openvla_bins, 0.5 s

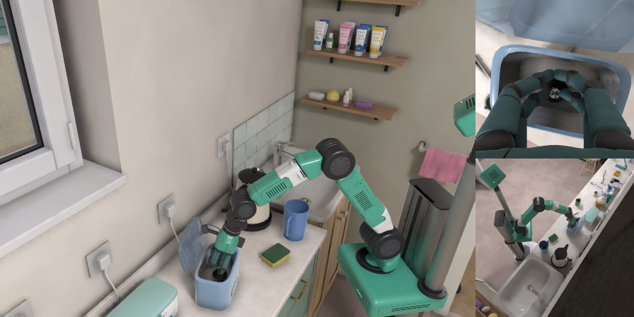R -74 352 1250, -36 85 38, 4 -40 92, 0, tips 18 -7 144, 18 5 144, -18 15 147, -18 -16 146. Camera 1099, 2 -88 -47

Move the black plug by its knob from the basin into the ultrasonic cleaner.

128 132 130 128 128 128 0 128 136 123 128 116 121 128 116 122 128 140 122
